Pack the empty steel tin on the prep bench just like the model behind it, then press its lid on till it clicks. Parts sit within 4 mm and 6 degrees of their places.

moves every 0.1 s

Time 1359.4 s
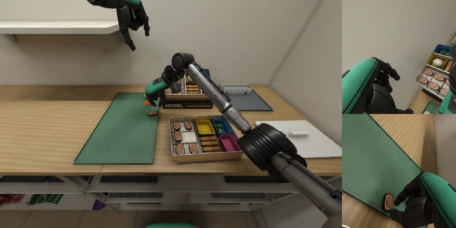C542 R485579350501598518401499511000t515536624i516556626m506544574r490540566l479539560e563567289 L475519357513593534449535421041t516492624i515415626m506457575r490460566l479461560e396514271 E500534

R525501478497527501500t500505500i501495500 L503560503494523509500
R525499478497528501500t500505500 L500560501495523509500
R526499478497528501500t500505500 L500560500496523510500
R526499479497528501500t500503499i500496499m500500499r500500499l500500499 L500560500497523510500e505520509
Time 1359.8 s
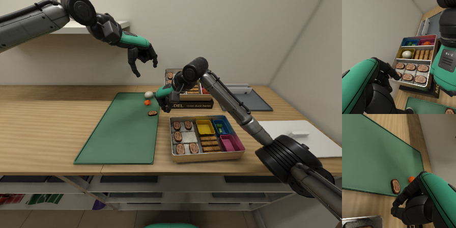C542 R496579341505599512412499548000t515540625i517552626m506544574r490540566l479539560e576573284 L476544357509597523422521441041t516492624i515415626m506457575r490460566l479461560e396524275 E500534

R527499479497528502500m500500498r500501498e523506487 L500559500498522511500
R526500479497528502500l500500498e522504488 L501557500498522511500
R526500478498528502500r500501498 L501552500499520510500
R526499479498528502500m500500499 L501543501500517508500
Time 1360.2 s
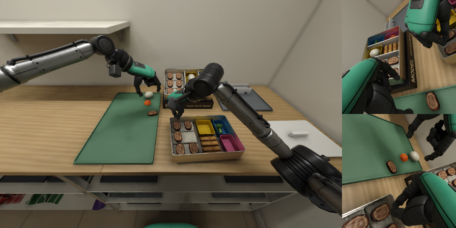C542 R507579332506600507438498579000t515539625i517551626m506544572r490541564l478539558e585575278 L476568357501598518406507467041t516492624i515415626m506457575r490460566l479461560e400532279 E500534

R527499478498528502500r500500499 L500533500501512506500
R527499479498528502500 L500524499501509504500
R528499480498528502500 L500514499501505503500
R529498481498528502500e511500493 L500505500500502501500
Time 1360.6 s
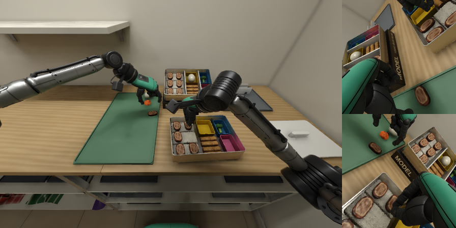C542 R518579323503600503474498596000t515539625i517551626m506544572r490541564l478539557e590578273 L476579357497598519402501480041t516492624i515415626m506457575r490460566l479461560e402536281 E500534

R530496484499529502500e517491496
R532493487500528502500e521483498
R536490491500525502500e526477496
R541487495499522502500e533469492
